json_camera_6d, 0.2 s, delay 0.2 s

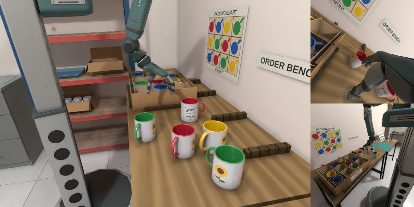R 21 -57 853, 5 92 40, 99 1 -15, 92, tips 15 -7 124, 21 100 125, 4 100 125. Base. Camera 442, -5 -91 -41
{"arm": {"position": [0.021, -0.057, 0.853], "rotation": [0.139, -0.401, 0.906, 0.989, 0.013, -0.146], "gripper": 0.092, "thumb": [0.015, -0.007, 0.124], "index": [0.021, 0.100, 0.125], "middle": [0.004, 0.100, 0.125]}, "base": [0.000, 0.000, 0.000]}

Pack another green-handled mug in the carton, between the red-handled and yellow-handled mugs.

{"arm": {"position": [-0.012, -0.014, 0.769], "rotation": [0.353, -0.351, 0.867, 0.935, 0.098, -0.341], "gripper": 0.091, "thumb": [0.015, -0.007, 0.124], "index": [0.021, 0.100, 0.125], "middle": [0.004, 0.100, 0.125]}, "base": [0.000, 0.000, 0.000]}
